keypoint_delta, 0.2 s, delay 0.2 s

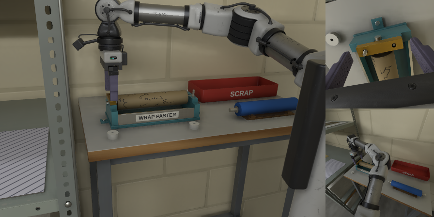R -142 256 811, -1 100 -2, -30 1 95, 94. Camera 350, 1 35 94, 100 -3 0

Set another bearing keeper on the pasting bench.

R501511499487502538510500464
